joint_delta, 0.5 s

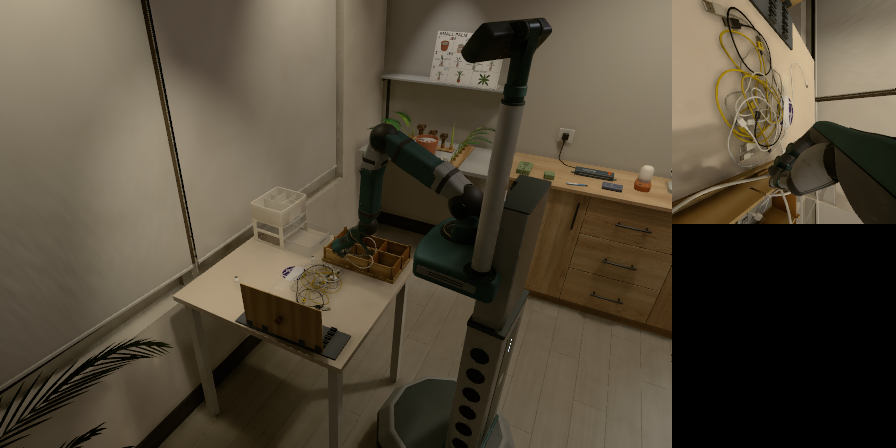R joints 4 60 118 -40 -55, 556 -53 91, 25 -51 -82, 78 61 -13, 0, tips 15 39 125, 24 48 125, 7 49 127. Torso joints 756. Base. Camera -329 1239 1151, 50 -70 -51, -82 -58 0

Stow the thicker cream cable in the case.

R578496384625833500t501511497i499497499m499494497 B500500500
